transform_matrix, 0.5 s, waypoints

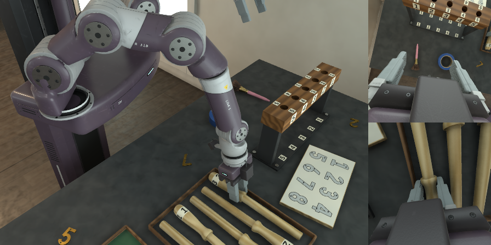R 490 -63 28, 21 -7 -98, -32 -95 0, 31. L 371 403 364, 49 -13 -86, -26 -96 0, 94. Base. Camera 575 -654 797, -30 69 -66, 92 40 0
right matrix: 0.925 -0.321 0.206 0.490 -0.312 -0.947 -0.073 -0.063 0.219 0.003 -0.976 0.028; gripper: 0.031
left matrix: 0.833 -0.263 0.486 0.371 -0.226 -0.965 -0.134 0.403 0.504 0.002 -0.863 0.364; gripper: 0.094
base: 0.000 0.000 0.000

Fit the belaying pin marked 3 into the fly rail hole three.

right matrix: 0.925 -0.320 0.206 0.490 -0.312 -0.947 -0.073 -0.063 0.219 0.003 -0.976 0.066; gripper: 0.000
left matrix: 0.833 -0.263 0.486 0.371 -0.226 -0.965 -0.135 0.403 0.504 0.002 -0.863 0.364
